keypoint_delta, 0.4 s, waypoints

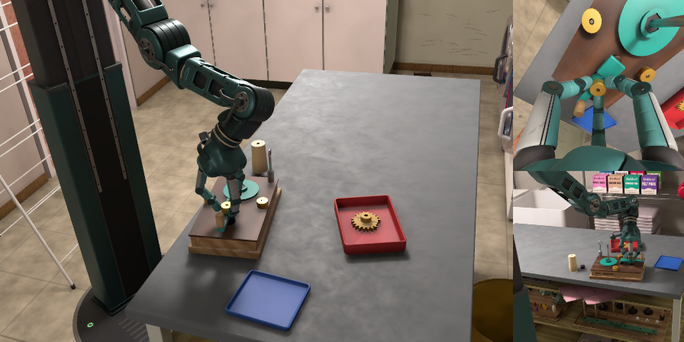R -110 655 940, -1 100 0, 100 1 -6, 22, tips 0 -20 152, 16 9 152, -17 10 152. Base. Camera 747, -4 52 85, 100 7 0

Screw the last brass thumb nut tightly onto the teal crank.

R499499501502499470500499528t500497500i503501500m498501500 B500500500
